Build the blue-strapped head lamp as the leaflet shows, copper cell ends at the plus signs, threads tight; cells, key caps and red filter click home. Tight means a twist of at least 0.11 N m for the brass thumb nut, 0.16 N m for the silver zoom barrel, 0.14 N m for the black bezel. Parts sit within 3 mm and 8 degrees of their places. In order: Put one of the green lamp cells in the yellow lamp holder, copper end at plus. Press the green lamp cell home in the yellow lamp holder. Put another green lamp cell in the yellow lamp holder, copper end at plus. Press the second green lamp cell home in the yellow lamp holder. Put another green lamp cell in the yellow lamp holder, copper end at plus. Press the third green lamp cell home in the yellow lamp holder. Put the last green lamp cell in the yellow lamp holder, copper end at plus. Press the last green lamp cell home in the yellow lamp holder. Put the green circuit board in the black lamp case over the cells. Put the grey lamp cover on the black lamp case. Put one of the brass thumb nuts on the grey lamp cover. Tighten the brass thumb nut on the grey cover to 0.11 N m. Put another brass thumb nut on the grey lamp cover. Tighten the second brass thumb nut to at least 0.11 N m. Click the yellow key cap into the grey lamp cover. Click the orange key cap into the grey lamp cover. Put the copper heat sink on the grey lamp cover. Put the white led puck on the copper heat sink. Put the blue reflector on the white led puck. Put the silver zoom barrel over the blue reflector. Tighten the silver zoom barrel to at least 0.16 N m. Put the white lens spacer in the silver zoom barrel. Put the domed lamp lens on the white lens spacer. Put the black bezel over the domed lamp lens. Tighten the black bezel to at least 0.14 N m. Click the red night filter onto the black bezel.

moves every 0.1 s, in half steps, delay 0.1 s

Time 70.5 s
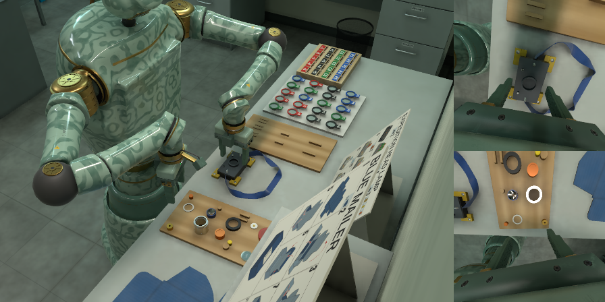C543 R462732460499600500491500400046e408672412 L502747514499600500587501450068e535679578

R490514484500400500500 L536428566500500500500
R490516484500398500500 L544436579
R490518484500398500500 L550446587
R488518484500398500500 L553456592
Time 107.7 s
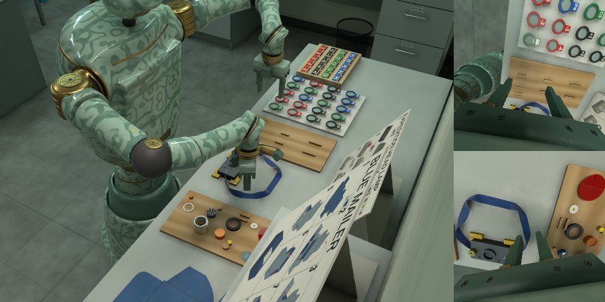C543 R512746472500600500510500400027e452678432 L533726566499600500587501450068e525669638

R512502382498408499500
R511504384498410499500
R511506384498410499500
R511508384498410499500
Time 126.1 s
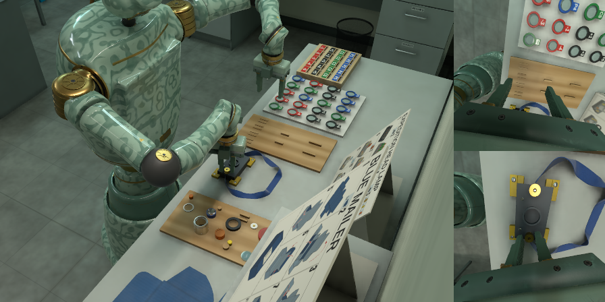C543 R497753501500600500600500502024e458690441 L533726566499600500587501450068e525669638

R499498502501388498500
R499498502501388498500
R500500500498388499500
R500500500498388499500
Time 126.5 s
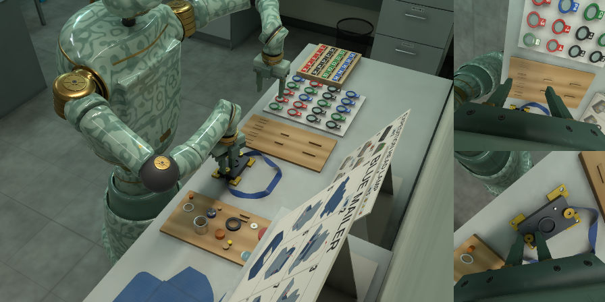C543 R497753501500600500564500577024e457695442 L533726566499600500587501450068e525669638

R498500499500388500500e491528503
R498500499500388500500
R498500499500386500500
R499500502501386498500
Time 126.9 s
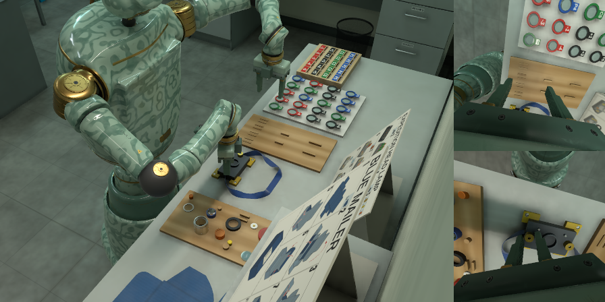C543 R497753501500600499484501599024e455701443 L533726566499600500587501450068e525669638

R499500502501388498500
R498500499500388500500e491526508
R500498500500390500500
R500498500498400499500
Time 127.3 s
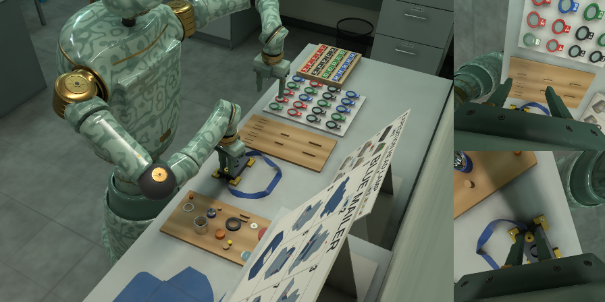C543 R497753501500600500415500552024e453706445 L533726566499600500587501450068e525669638

R500500500498416499485
R500500500500452500500
R500500500
hold
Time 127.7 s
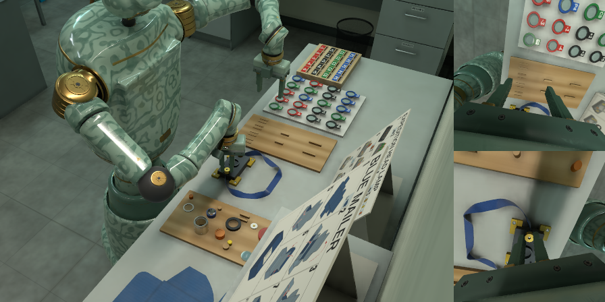C543 R497753501500600499400500505017e453708446 L533726566499600500587501450068e525669638

hold
R500500500500500500500
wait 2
R500500500500542500500
R498502499500584500500e502490494
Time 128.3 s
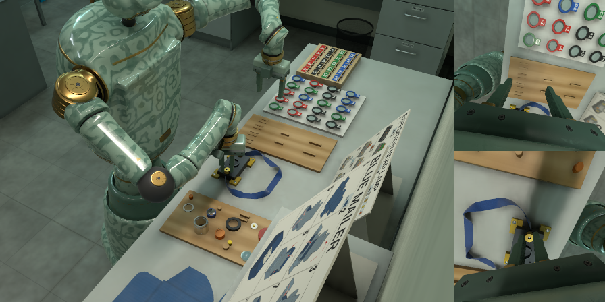C543 R497753501500600499402500518017e453707445 L533726566499600500587501450068e525669638

R498502499500602500500
R498502499500608500500
R498502499500612500500
R498502499500614500500
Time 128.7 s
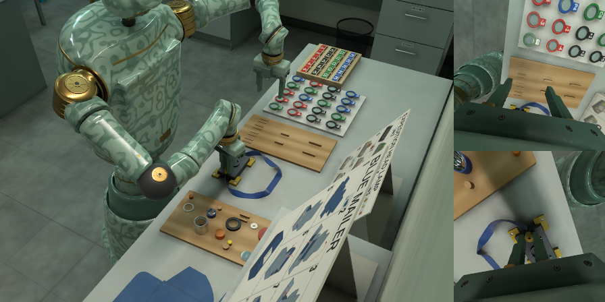C543 R497753501500600499445501584017e455702443 L533726566499600500587501450068e525669638

R498502499500612500500e504484495
R498502499500612500500
R498502499500612500500
R500502500502612501500
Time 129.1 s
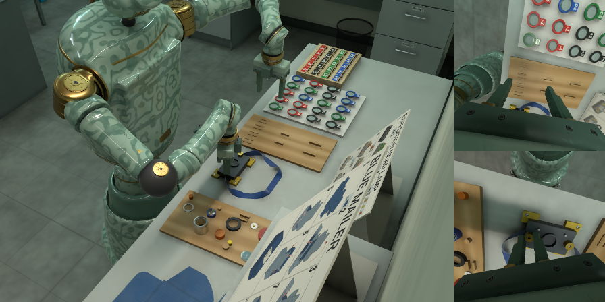C543 R497753501501600499527501596017e456698442 L533726566499600500587501450068e525669638

R500502500502614501500
R500502500500614500500e505484497
R500502500500614500500
R500502500500612500500
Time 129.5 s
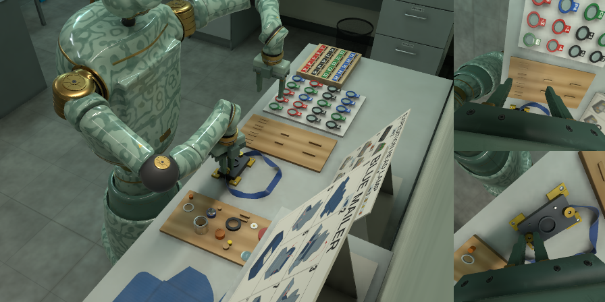C543 R497753501500600499591500541017e457693442 L533726566499600500587501450068e525669638

R500502500500612500500
R500502500500612500500
R500502500500612500500e504484499
R500502500502612501500
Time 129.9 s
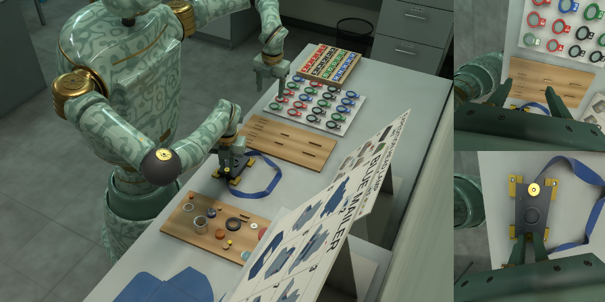C543 R497753501500600499591500458017e459688441 L533726566499600500587501450068e525669638

R500502500502612501500
R500502500500612500500
R500502500500612500500
R500502500500612500500
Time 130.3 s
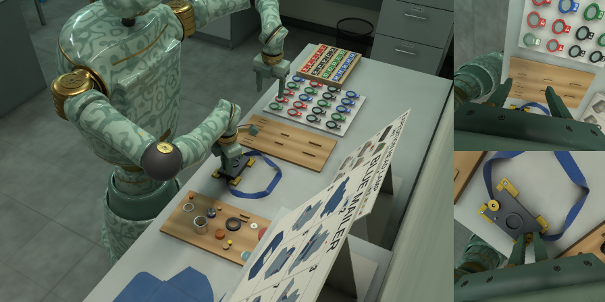C543 R497753501500600500528500404017e460682442 L533726566499600500587501450068e525669638

R500502500500614500500e505484504
R500502500500612500500
R500502500500612500500
R500502500500610500500
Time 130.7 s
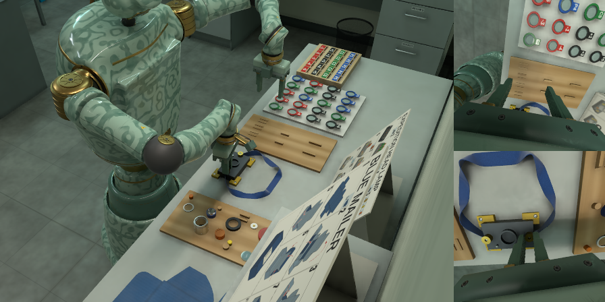C543 R497753501500600499445500416017e461678442 L533726566499600500587501450068e525669638

R500500500500600500500
R500500500500584500510
R500500500500548500507
R500498500
